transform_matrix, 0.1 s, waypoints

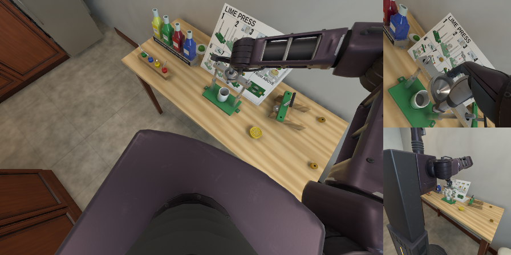R 515 47 206, 1 0 -100, 100 4 1, 68, tips 13 -2 105, 20 81 107, 5 78 106, -9 36 47, -18 35 43. Base. Camera 98 23 641, 28 14 -95, 45 -89 0
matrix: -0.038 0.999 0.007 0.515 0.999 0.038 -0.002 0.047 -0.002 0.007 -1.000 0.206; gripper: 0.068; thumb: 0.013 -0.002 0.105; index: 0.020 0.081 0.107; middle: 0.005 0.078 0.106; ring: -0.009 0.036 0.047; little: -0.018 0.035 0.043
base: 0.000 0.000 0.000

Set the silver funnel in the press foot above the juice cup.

matrix: -0.037 0.999 0.001 0.515 0.999 0.037 -0.006 0.047 -0.006 0.001 -1.000 0.200; gripper: 0.054; thumb: 0.014 0.029 0.105; index: 0.019 0.071 0.108; middle: 0.005 0.062 0.103; ring: -0.008 0.034 0.047; little: -0.018 0.034 0.044
